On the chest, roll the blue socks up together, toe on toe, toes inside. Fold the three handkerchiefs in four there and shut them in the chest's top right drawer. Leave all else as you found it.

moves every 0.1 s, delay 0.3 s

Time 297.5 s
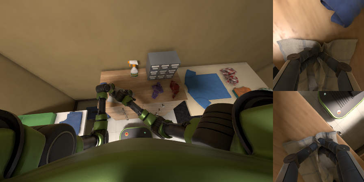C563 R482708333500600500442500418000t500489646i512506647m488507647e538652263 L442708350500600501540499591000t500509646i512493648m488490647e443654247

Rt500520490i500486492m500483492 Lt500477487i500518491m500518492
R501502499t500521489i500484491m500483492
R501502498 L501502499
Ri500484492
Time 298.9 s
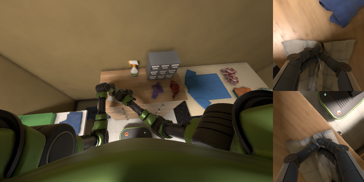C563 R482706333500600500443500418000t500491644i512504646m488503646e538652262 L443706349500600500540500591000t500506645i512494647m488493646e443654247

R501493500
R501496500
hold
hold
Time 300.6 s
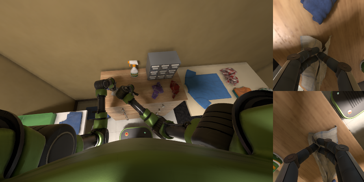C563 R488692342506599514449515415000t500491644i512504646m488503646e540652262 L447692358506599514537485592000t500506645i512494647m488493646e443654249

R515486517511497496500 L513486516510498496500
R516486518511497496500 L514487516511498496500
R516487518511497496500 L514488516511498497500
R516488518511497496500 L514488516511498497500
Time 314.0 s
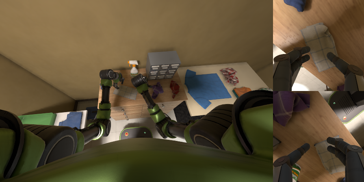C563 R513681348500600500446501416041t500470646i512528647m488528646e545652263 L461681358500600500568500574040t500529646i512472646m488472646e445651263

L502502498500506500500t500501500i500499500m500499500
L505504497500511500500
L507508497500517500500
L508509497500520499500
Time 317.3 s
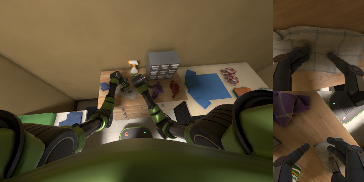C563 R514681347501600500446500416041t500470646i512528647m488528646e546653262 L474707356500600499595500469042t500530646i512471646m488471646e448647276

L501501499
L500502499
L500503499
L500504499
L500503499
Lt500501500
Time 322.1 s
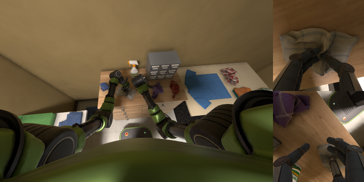C563 R514681347501600500446500416041t500470646i512528647m488528646e546653262 L474704356500600500595500470000t500511645i512498646m488498646e448647275

hold
hold
hold
hold
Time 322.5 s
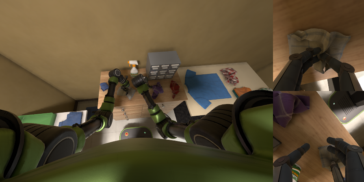C563 R514681347501600500446500416041t500470646i512528647m488528646e546653262 L474699356500600500595500469000t500511645i512498646m488498646e448647275

R504500495501500502500 L501497500
R507501490502500504500 L501494500500499499500
R511501486504500506500 L501491500500498499500
R513501483504500507500 L501490499
R514501481505500507500 L502489499500497500500
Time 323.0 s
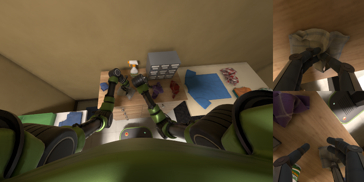C563 R514681347500600500446500416041t500470646i512528647m488528646e546653262 L474698356500600500595500469000t500511645i512498646m488498646e448647275

R514502481505500507500 L502489499500497500500
R514502481505500507500 L502489499500497500500
R514502481505500508500 L501489499500497500500
R514502481505500508500 L501489499500497500500
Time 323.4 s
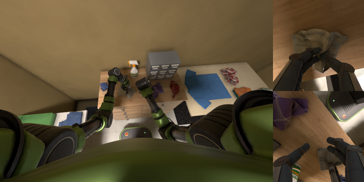C563 R517681343494600504446500416041t500470646i512528647m488528646e551654254 L474696356500600500596500471000t500511645i512498646m488498646e447647275

R514502481504500508500 L501489499
R513502482504500507500 L501490499500498500500
R512502484504500506500 L501490500500498500500
R508501488
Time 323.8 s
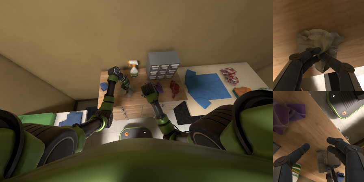C563 R521682337485598510446500416041t500470646i512528647m488528646e556654243 L475692356500600500597500475000t500511645i512498646m488498646e448647275

hold
hold
hold
hold
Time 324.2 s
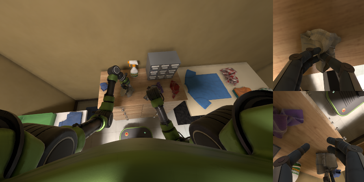C563 R525683333479597513446500416041t500470646i512528647m488528646e560652234 L475690356500600500597500477000t500511645i512498646m488498646e448647276

hold
hold
hold
hold
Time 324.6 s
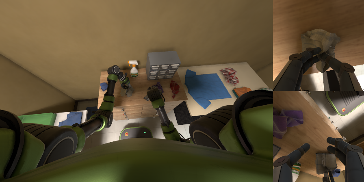C563 R525683332478597514446500416041t500470646i512528647m488528646e561652233 L475689356500600500597500477000t500511645i512498646m488498646e448647276

R499500499 L501493499500498498500
L502486500500496497500
L504480500500494495500
L505478500499493495500
L507479500499492494500
L508480501499492494500
L509485501499491492500
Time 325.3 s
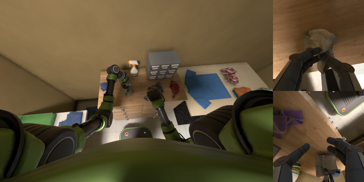C563 R525683332478597514446500416041t500470646i512528647m488528646e561652233 L476686357503600500598497480000t500511645i512498646m488498646e447647276

L510489502500491491500
L513492502500491489500
L515494503501491488500
L517495503501491488500
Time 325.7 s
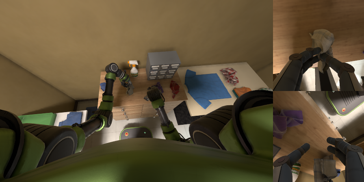C563 R525683332478597514446500416041t500470646i512528647m488528646e561652233 L478680357509600499599491489000t500511645i512498646m488498646e447647276

L518496504501491488500
L520496504501491488500t500480490
L522497504501491488500
L523498504501491488500
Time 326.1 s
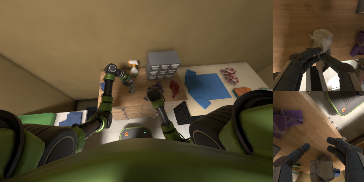C563 R525683332478597514446500416041t500470646i512528647m488528646e561652233 L483678358521598501598479499000t500511645i512498646m488498646e446648274

L523498504501492489500
L522498504501493490500
L521499504500493491500
L515499503500495493500
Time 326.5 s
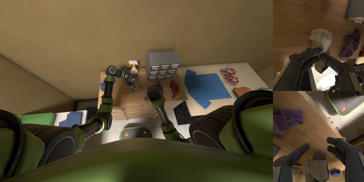C563 R525683332478597514446500416041t500470646i512528647m488528646e561652233 L490677360533594504594466508000t500511645i512498646m488498646e446649272

L509500501
hold
hold
hold
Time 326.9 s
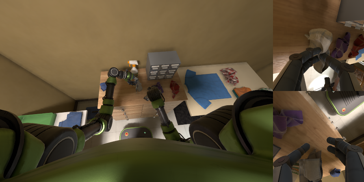C563 R525683332478597514446500416041t500470646i512528647m488528646e561652233 L497677361542590507589457515000t500511645i512498646m488498646e447649270

hold
hold
hold
hold
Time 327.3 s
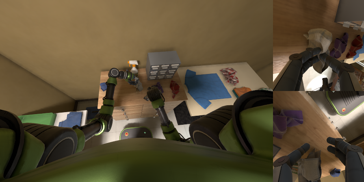C563 R525683332478597514446500416041t500470646i512528647m488528646e561652233 L498677362544590508588456516000t500511645i512498646m488498646e447649270

hold
hold
hold
hold
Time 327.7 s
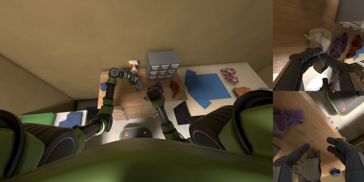C563 R525683332478597514446500416041t500470646i512528647m488528646e561652233 L498677362544590508588456516000t500511645i512498646m488498646e447649270

hold
hold
hold
R497499499499500499500 L495503499501500498500
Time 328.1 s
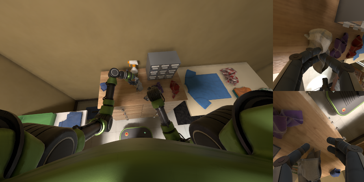C563 R525683332478597514446500416041t500470646i512528647m488528646e561652233 L498677362544590508588456516000t500511645i512498646m488498646e447649270

R493499499498500498500 L490508498501500495500
R489499499498500496500 L486513497502500493500
R488499499497500495500 L484515496502500492500
R488499500497500495500 L483516496502500491500
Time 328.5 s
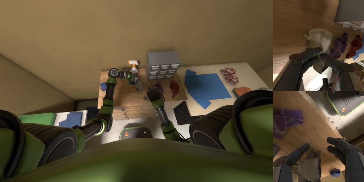C563 R525683332479597514446500416041t500470646i512528647m488528646e560652233 L497677362544589508588455516000t500511645i512498646m488498646e447649270

R488499500497500495500 L482517495502500491500
R489500500497500496500 L482518495501500492500
R490499500498500496500 L482518495501500494500
R491499500498500497500 L481519495501500495500
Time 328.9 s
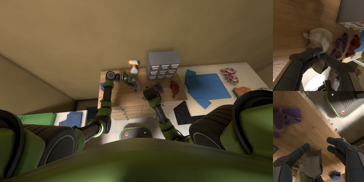C563 R522683332484598511446500416041t500470646i512528647m488528646e560653237 L493682361552585510584447515000t500511645i512498646m488498646e445650267

R492499500498500497500 L480519495501500495500
R492499500498500497500 L480520495501500495500
R492500499498500497500 L480520496501500495500
R491499499498500496500 L480520495501500496500
